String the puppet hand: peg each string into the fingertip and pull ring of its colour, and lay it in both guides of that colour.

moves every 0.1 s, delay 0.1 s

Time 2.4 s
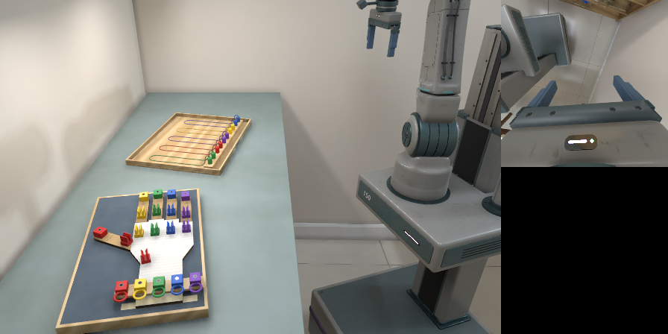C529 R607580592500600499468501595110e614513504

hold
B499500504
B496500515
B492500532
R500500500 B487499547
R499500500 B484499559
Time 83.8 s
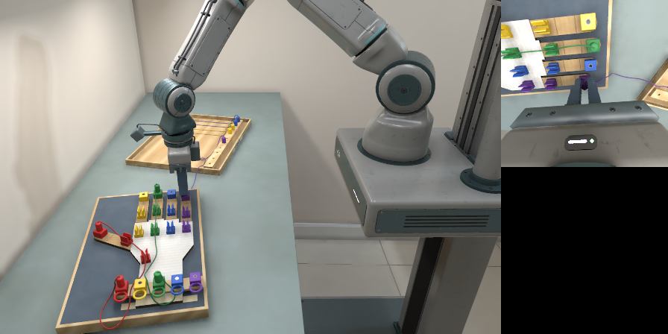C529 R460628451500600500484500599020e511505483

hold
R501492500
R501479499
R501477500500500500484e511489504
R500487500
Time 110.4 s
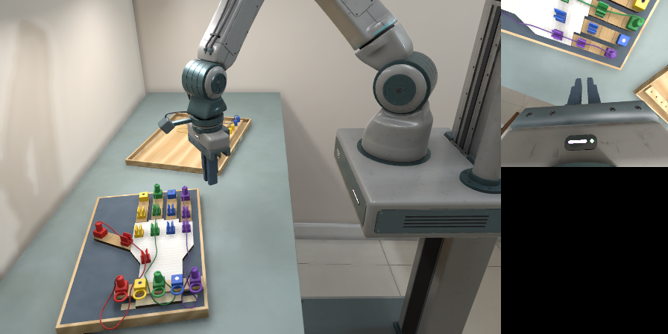C529 R477616446500600500449500586014e522496488

R504502565500514499500
R503502566500514499500e521499528
R503502566500513500503e520501528
R504502565501513500500e520503527
R504502565501513500500
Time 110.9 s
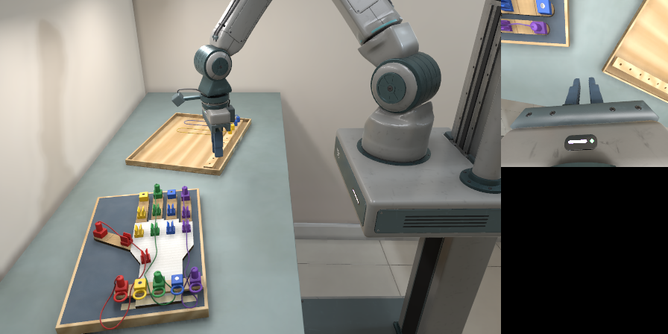C529 R478617482500600499472501596017e534494504

R503503565500513500500
R503502565500513500503
R504502565501514500500e516510524
R504502565501514500500
R503502566500513500500
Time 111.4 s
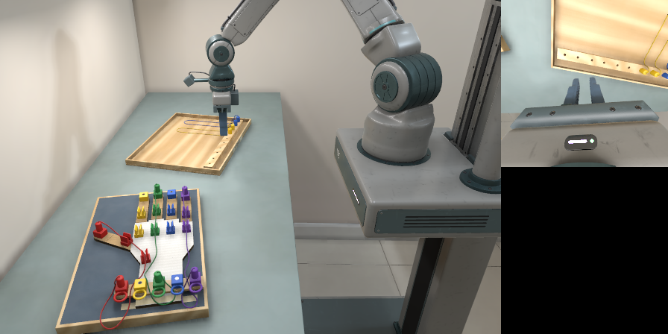C529 R480618517500600500497500600020e543498517

R503502565500513500503
R503503562501513500500
R503506556501512500500e506519520
R502515539500508500500
R501523521500504500500
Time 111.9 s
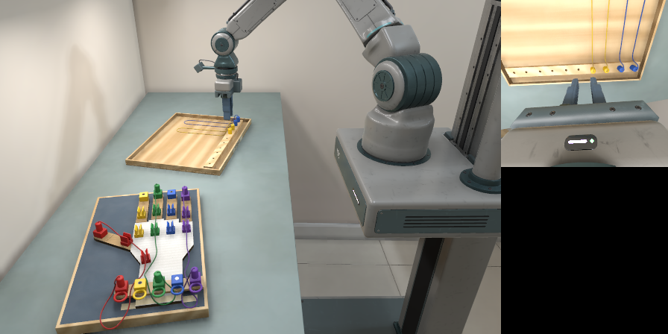C529 R481621549500600500520500598023e548507529

R500521508
R499515501
R500508500
R500504500
hold
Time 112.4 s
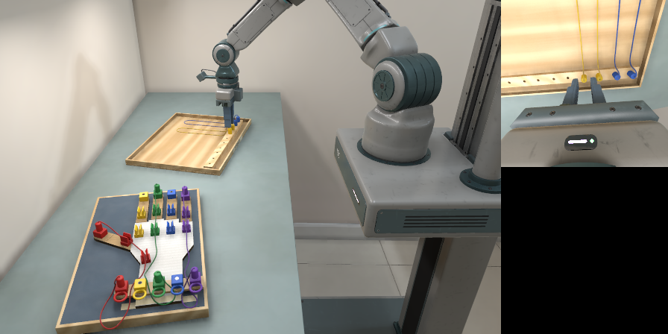C529 R481629553500600500522500598023e546514533

hold
hold
R500506499
R500512498
R500514498
R500512500
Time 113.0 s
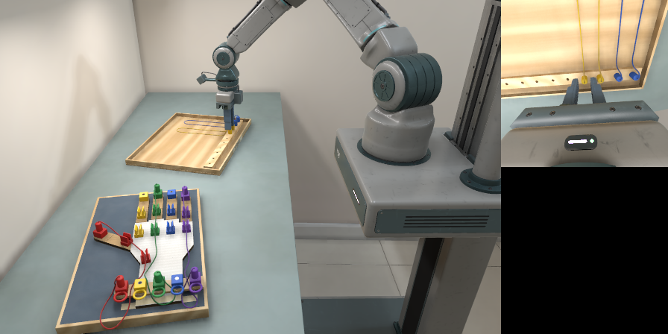C529 R481632552500600500522500598023e545515534

R500508500
R500503500
hold
R500499500500500501478
hold
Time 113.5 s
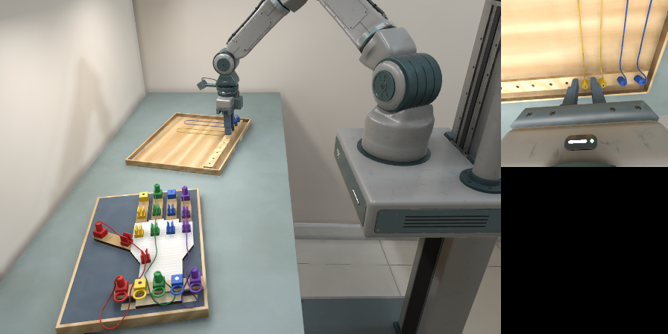C529 R481635552500600500522500598023e544517534

R500500500
hold
hold
hold
R500492500
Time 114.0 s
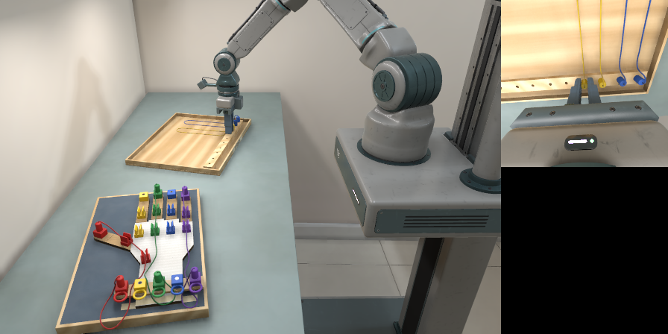C529 R481635552500600500522501598012e544517534

R500485499
R500482496
R498484490
R495481477e500484488
R492479465e497481484
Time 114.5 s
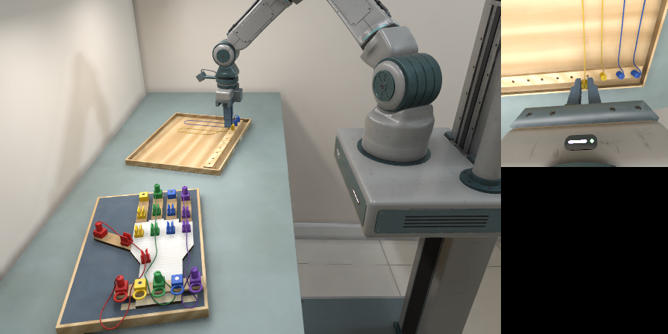C529 R481628549500600500522500598012e546512532

R492488464e493486485
R493501470e490494489
R496509483e491501496
R499510495e494505501
R501507500e497505502
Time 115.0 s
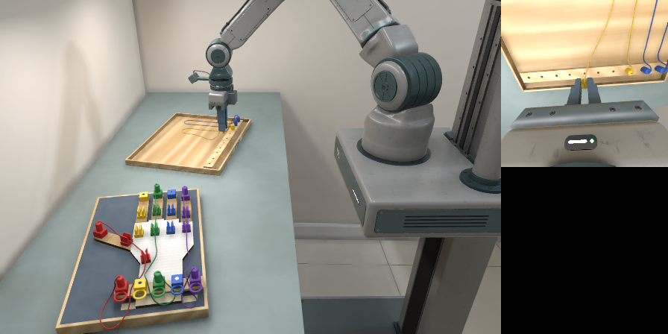C529 R477625535500600500522500598012e542507525

R500504501e499503501
Re499501500
hold
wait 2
R500501499
R499505500
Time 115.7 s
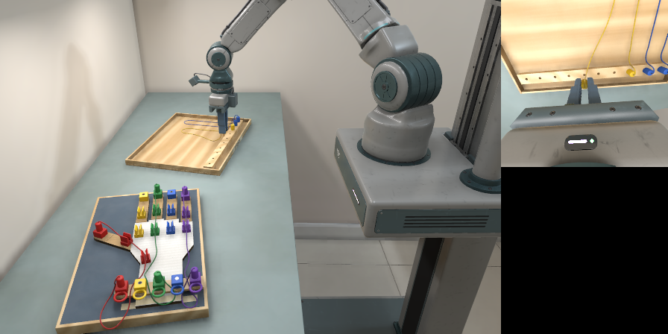C529 R478627535500600500522500598012e541508526

R499510500
R499512500
R499512500
R500510500
R500509500
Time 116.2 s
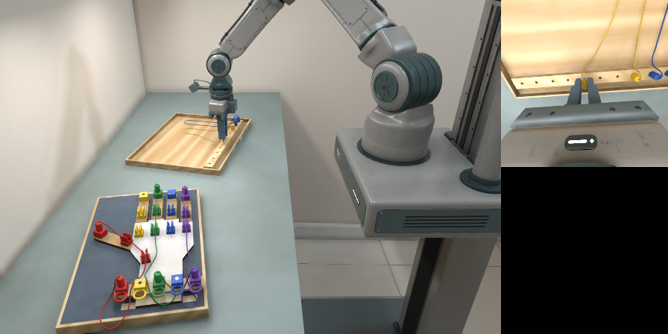C529 R477632535500600500522500598012e539511527

R500507500
R500504500
hold
R500500500
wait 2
R500500500500500500512
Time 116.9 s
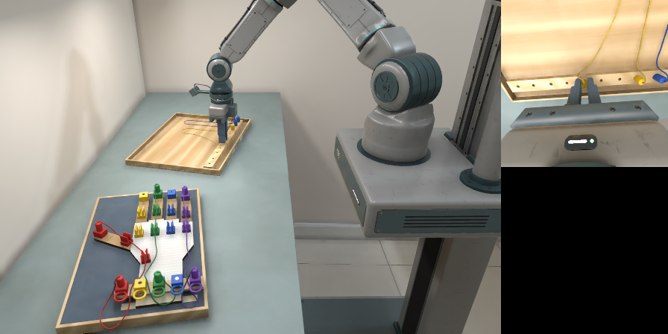C529 R477635535500600500522500598012e538512527

hold
hold
hold
R500495500
R500486500e506493499
R501483502e509492499
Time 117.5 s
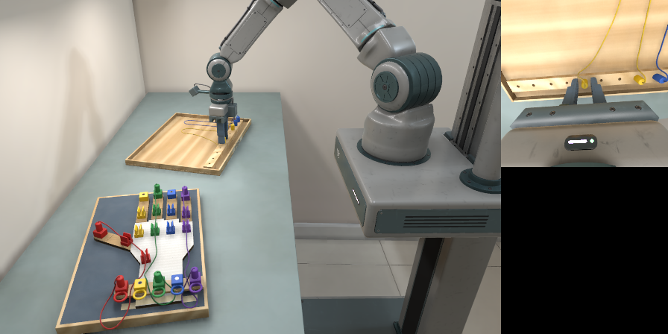C529 R477634535500600500522501598024e538512527

R502487507e508495501
R504491515e509499504
R506489526e512500508
R509489536e515503511
R511491543e516507514
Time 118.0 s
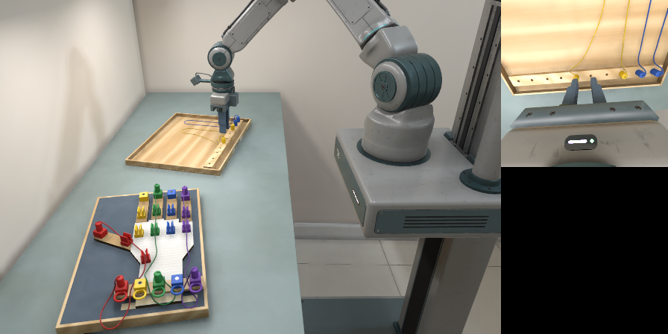C529 R479627542500600500522500598024e543510529

R511497541e513511514
R508502532e508511512
R505506520e503510508
R502510508e499508505
R501509502e497506503
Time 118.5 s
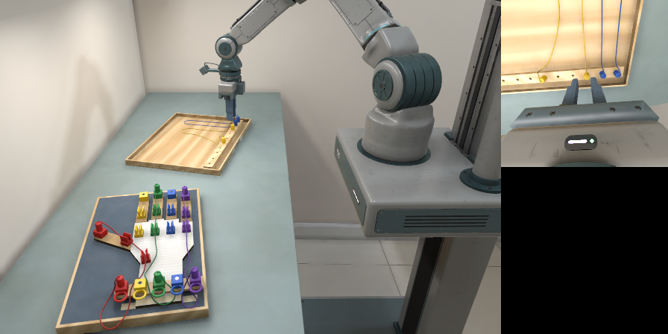C529 R483626560500600499522501598024e549514535

R500505500e498503501
R500503499e499502501
hold
hold
hold
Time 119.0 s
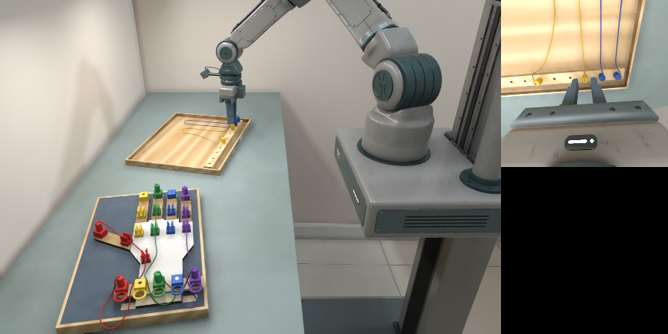C529 R483629560500600500522501598024e548516536

R500506500500501500500
R500512500
R499514500
R499512500
R500508499
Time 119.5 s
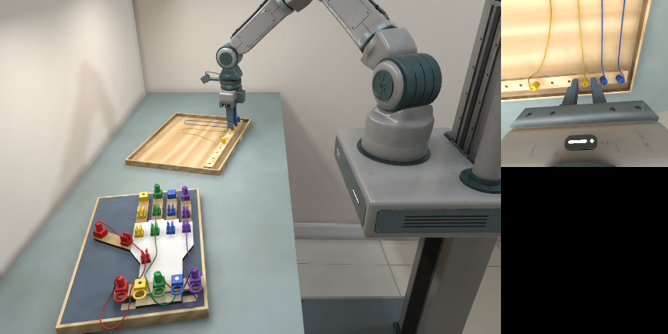C529 R483634560500600499523501597024e547518537

hold
hold
R500499500501500500477
hold
R500500500
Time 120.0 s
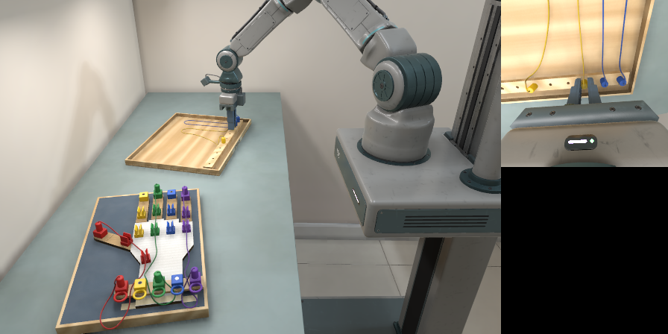C529 R483635560500600500522500597012e546519537

hold
hold
hold
R500492500
R500485499
R499482496
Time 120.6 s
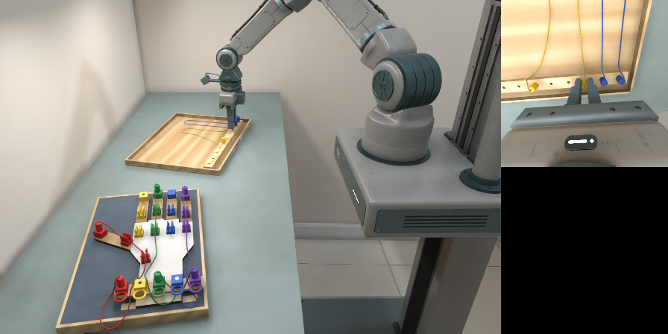C529 R483633560500600500523500597012e546518536

R496482492
R492475482
R487468471e500480485
R481472459500497500500
R478483450499495499500
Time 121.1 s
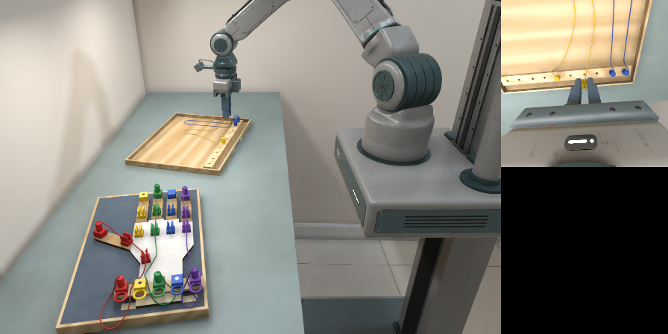C529 R479620551500600501522500598012e547510531

R475492445499494499500
R474496444500494500500
R474497443500494501500e478496481
R474497443500493500500e478498482
R474497444499493500500
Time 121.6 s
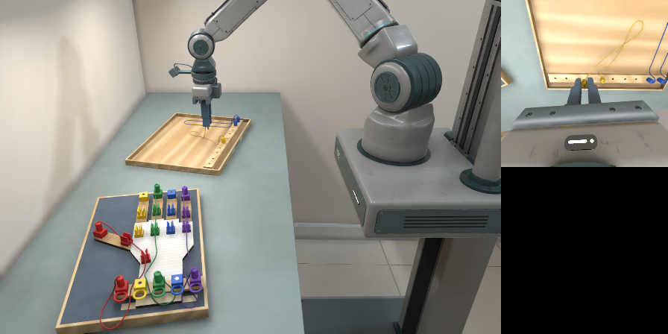C529 R466616521500600500511500599012e537504520

R474497444499494500500
R474497444500494500500
R474497444500494501500
R474497444500494501500e475507478
R474497444500493500500
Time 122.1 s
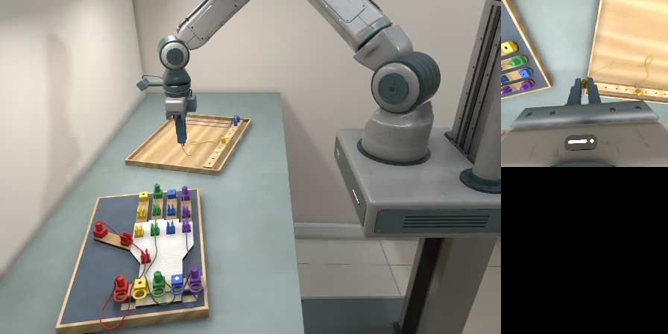C529 R452614490500600500499500600012e524505507

R475498444500493500500
R475497443500494500500
R475497444499494500500
R476499448499494501500e477516474
R482507461500496501500e480517480
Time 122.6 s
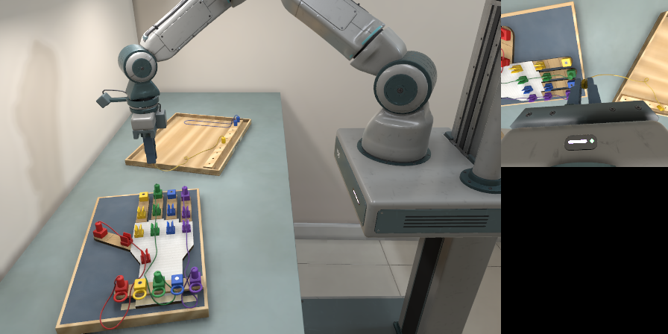C529 R439613460501600500487500599012e510510492

R489514475500497501500
R494516489
R498513497
R500507501500500500500
R501504501
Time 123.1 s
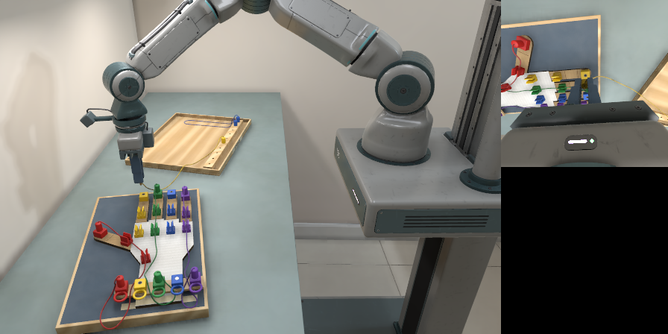C529 R435619450500600500483500599012e503517486

hold
R500500500
hold
hold
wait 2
R500507500
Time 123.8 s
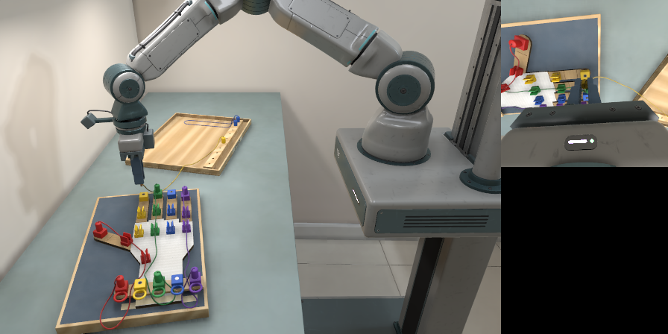C529 R435620450500600500483500599012e503518486

R500514501
R500515501
R500511500
R500509500
R500507501
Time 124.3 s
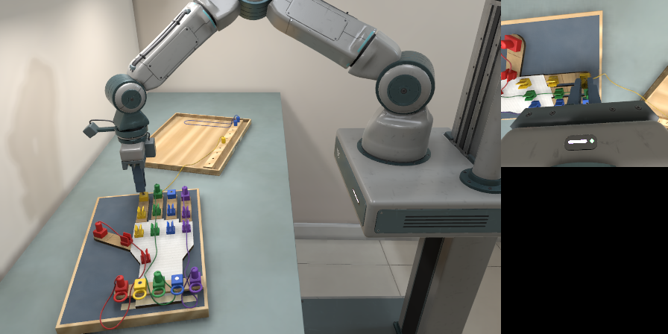C529 R435626451500600500483500599012e502521485

R500505500
hold
hold
R500505500
R500508500
R500509500
